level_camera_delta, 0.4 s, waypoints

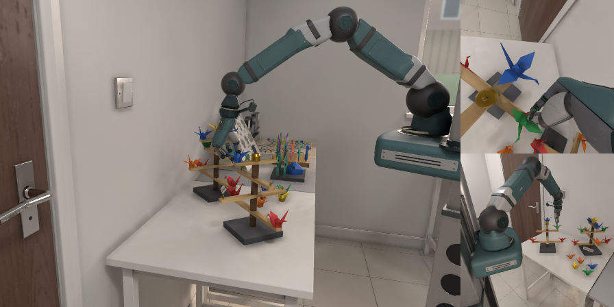R 22 279 1104, 45 85 27, -78 52 -34, 0, tips 16 36 125, 16 53 126, 7 44 69. Base. Camera 506, 1 23 97, 100 -3 0

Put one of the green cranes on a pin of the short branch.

R499512501500500501500t501506498i500500499m500500500 B500500500
